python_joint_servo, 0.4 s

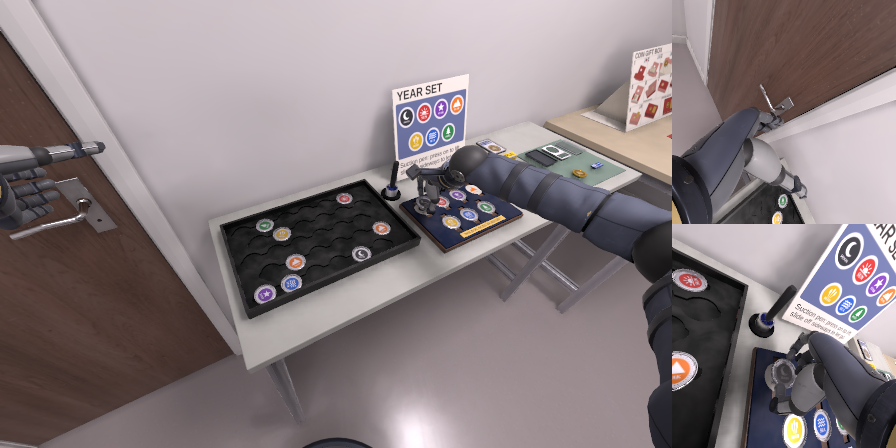R joints 74 49 -83 81 56 -54 43, 671 -305 919, 0 0 -100, 100 -3 0, 25, tips 17 19 107, 17 75 108, 7 45 63, -10 42 56, -22 42 51. L joints 80 74 -52 141 -128 103 -8, 483 321 1213, 89 -26 -37, -10 -91 40, 96, tips 15 12 123, 21 -106 124, 4 -106 125, -13 -107 122, -28 -104 102. Torso joints 712. Camera 130 -8 1424, 69 -7 -72, -10 -99 0
right.servo_j([1.297, 0.854, -1.450, 1.409, 0.980, -0.939, 0.743])
right.gripper.move(0.025)
right.move_thumb(0.017, 0.019, 0.107)
right.move_index(0.017, 0.075, 0.108)
right.move_middle(0.007, 0.045, 0.063)
right.move_ring(-0.010, 0.042, 0.056)
right.move_little(-0.022, 0.042, 0.051)
left.servo_j([1.391, 1.297, -0.903, 2.468, -2.243, 1.799, -0.142])
left.gripper.move(0.096)
left.move_thumb(0.015, 0.012, 0.123)
left.move_index(0.021, -0.106, 0.124)
left.move_middle(0.004, -0.106, 0.125)
left.move_ring(-0.013, -0.107, 0.122)
left.move_little(-0.028, -0.104, 0.102)
torso.move(0.712)

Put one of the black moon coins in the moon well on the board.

right.servo_j([1.276, 0.851, -1.452, 1.408, 0.960, -0.923, 0.758])
right.gripper.move(0.010)
right.move_thumb(0.017, 0.026, 0.105)
right.move_index(0.017, 0.068, 0.106)
right.move_ring(-0.011, 0.043, 0.056)
right.move_little(-0.021, 0.042, 0.051)
